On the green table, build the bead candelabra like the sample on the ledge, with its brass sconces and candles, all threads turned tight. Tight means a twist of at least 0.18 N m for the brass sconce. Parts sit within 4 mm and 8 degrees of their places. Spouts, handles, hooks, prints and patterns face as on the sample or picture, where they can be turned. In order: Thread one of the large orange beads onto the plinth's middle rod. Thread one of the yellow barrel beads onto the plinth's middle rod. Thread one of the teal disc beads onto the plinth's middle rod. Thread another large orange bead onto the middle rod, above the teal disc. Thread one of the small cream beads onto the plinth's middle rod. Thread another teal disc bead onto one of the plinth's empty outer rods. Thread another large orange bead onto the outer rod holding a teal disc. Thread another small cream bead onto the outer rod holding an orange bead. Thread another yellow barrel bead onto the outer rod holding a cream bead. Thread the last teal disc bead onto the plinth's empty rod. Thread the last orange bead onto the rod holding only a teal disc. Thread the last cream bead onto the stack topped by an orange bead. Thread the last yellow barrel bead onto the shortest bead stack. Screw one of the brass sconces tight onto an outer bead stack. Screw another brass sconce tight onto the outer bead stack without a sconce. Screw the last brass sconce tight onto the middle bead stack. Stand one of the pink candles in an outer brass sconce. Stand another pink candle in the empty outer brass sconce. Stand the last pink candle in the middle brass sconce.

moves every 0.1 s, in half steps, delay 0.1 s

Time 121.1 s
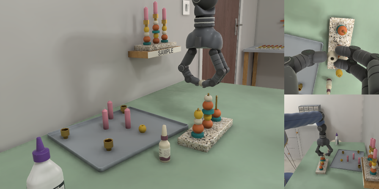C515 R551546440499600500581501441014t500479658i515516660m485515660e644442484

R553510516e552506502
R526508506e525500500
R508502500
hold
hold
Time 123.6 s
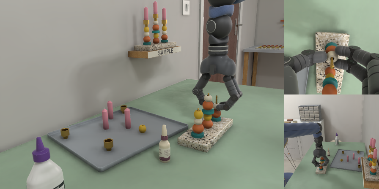C515 R561568443500600500581500441014t500479658i515516660m485516660e654451487

hold
Rt500501500m500499500
R501498498t500499500i500499500m500499500
Rt500498500i500502500m500502500
R500496498t500497500i500503500m500503500
R500488498t500496500i500505500m500505500
R500476498t500494500i500509500m500508500
R500454498t500496500
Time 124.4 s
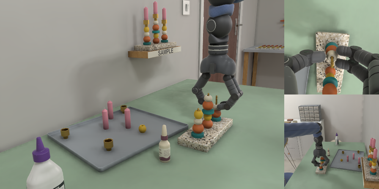C515 R561566443500600500581500441023t500475659i515520660m485521660e654450487

R493434496500498500500m500505500
R468422494500492500500e481460490
R442426490500486498500e449448486
R416450486500480498500e421452482
R401478483500476500500e404464480
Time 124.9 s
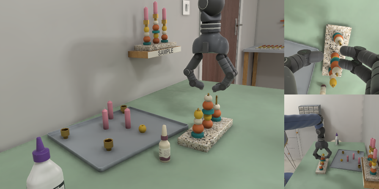C515 R552550442500600500585500447031t500472659i515526660m485525660e650442484

R397502484500474500500e398476480
R397516484500474502500e396488478
R401530483500476502500e400500477
R404536485500476502500e404506477
R405544484500478502500
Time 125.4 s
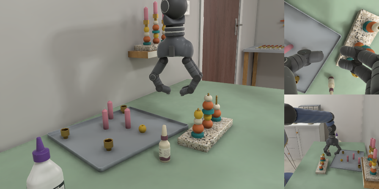C515 R524553438501600500595499468031t500472659i515526660m485525660e622435478

R410550485501478504500
R416560486501478504500
R427562487501482504500
R448556490500488502500e444528483
R470548495500492502500
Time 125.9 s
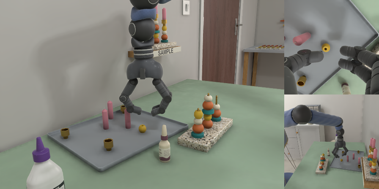C515 R500570435501600500599499488031t500472659i515526660m485525660e593441469

R489526499
hold
hold
R501498498500500502500
hold
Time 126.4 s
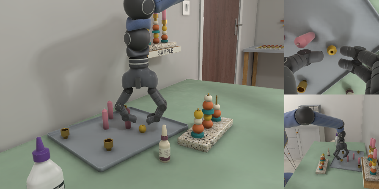C515 R499574435500600500599500489031t500472659i515526660m485526660e592443469

R501500498
R501512498
R500524498
R500530498
R500528498
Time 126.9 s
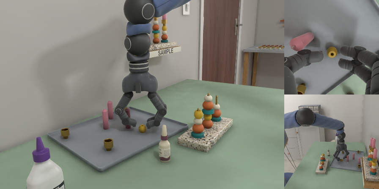C515 R498578435500600500599500489031t500472659i515526660m485525660e591445469

R501520498
R501510498
hold
R500498500
hold
hold
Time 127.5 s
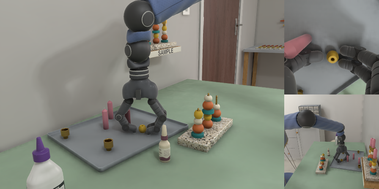C515 R498582435500600500599500489031t500472659i515526660m485526660e590448469

R501496498t500506500i500495500m500496500
Rm500495500
Rt500506500i500495500m500495500
Ri500495500m500495500
Rt500502500i500495500m500495500
Rt500502500i500495500m500495500
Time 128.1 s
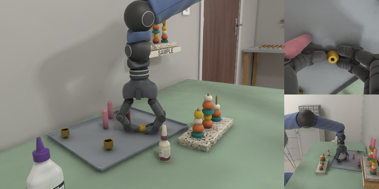C515 R498582435500600500599500489020t500479659i515520660m485520660e590448470

Rt500503500i500495500m500495500
Rt500499500i500495500m500499500
Rt500501499i500499499m500499499
Rt500502498i500499498m500498498
hold
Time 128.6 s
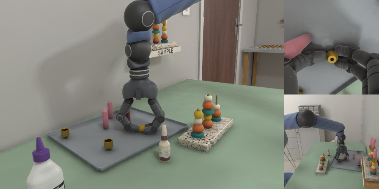C515 R498582435500600500599500489015t500478659i515515661m485517661e590448470

R501490498t500503498i500498499m500498499
R501478498t500503499
R500456498e508476498
R501436498
R514418499
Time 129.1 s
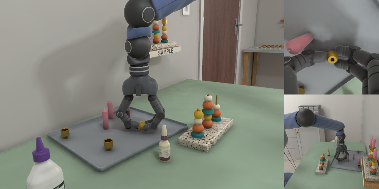C515 R498578435500600500599500489014t500480658i515516660m485516660e591445469

R533412502
R559420506m500497499
R581436509e580474525
R592450512e589480527
R597456511e594488528
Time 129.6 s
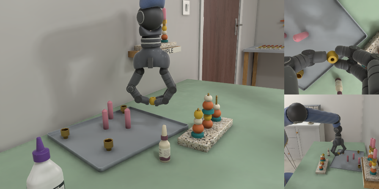C515 R510558436499600500599501489014t500480658i515516660m485516660e606435473

R599464510e596498528
R602470512e597504525
R602474512
R602476512
R602482512
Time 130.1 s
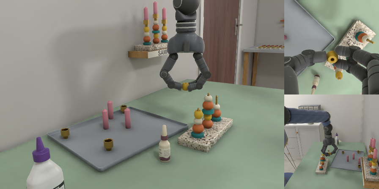C515 R540548440499600500599501489014t500480658i515516660m485516660e640436482

R596490511e595528516
R578500507e577526512
R552506504e549524508
R527506502e524516504
hold
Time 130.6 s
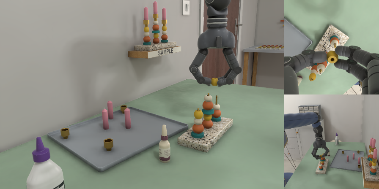C515 R559548443499600500599501489014t500480658i515516660m485516660e656441484

R501498498
hold
hold
hold
R501514498
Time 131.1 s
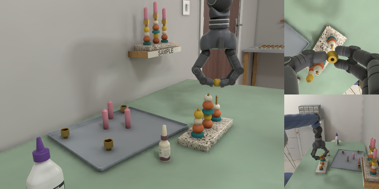C515 R560548443500600500599500489014t500480658i515516660m485516660e657442484

R501530498
R501536498
R501528498
R501518498
R501512498
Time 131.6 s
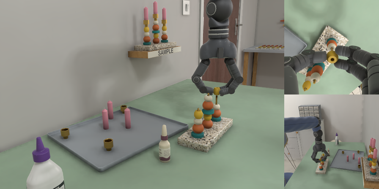C515 R560556443500600500599500489014t500480658i515516660m485516660e655445485

hold
hold
R500496498
hold
R501500498
R501514498
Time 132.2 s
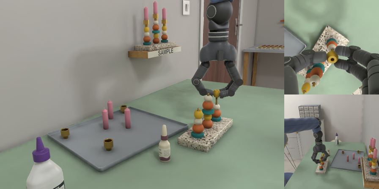C515 R560557443500600500599500489014t500480658i515516660m485516660e655445485

R501526498e497512503
R500526498e497508503
R501516498
R501506498
hold
